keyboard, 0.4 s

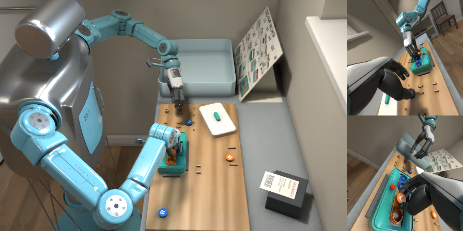R -56 987 870, 0 100 1, 35 0 94, 19, tips 8 30 123, 27 64 125, 8 65 125. L -39 938 1092, -1 97 -25, -37 23 90, 36, tips 15 -22 124, 24 -72 125, 6 -72 125. Base. Camera 1067, -3 68 73, 100 5 0

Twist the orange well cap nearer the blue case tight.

R> e6 x19 thumb 2 1 -1 index -1 -1 0
